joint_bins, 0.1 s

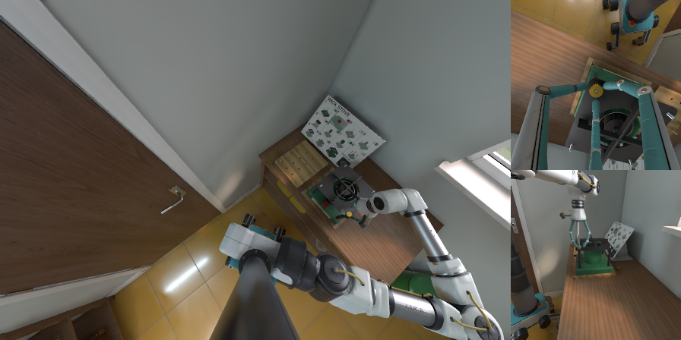R joints 64 89 -69 123 -94 86 163, 339 -364 201, 0 0 -100, 62 78 0, 35, tips 0 -24 199, 21 12 199, -21 12 199. Torso joints 437. Base. Camera 31 11 1137, 34 15 -93, 39 -92 -1

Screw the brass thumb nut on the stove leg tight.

127 128 129 128 128 128 86 54 128 128 128 128 128 128 128 128 128 128 128 128 128
